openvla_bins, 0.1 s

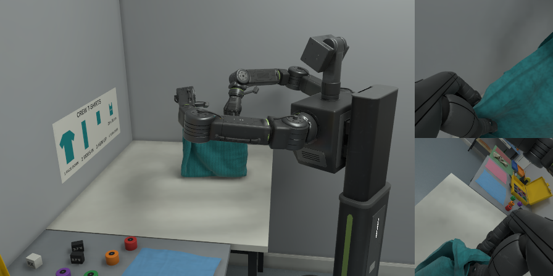R 119 -57 1688, 3 94 34, -34 33 -88, 3, tips 12 19 104, 17 34 102, 3 35 104, -11 38 102, -23 40 92. L -64 -69 1731, 3 84 54, -1 54 -84, 1, tips 12 -29 105, 17 -43 106, 4 -42 107, -11 -39 102, -24 -40 92. Base. Camera 775, -3 -94 -34

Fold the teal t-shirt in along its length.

126 137 123 130 127 128 0 128 128 128 128 128 128 128 128 128 128 128 128 128 128 128 127 137 123 130 129 128 0 128 128 128 128 128 128 128 128 128 128 128 128 128 128 128 128 128 128
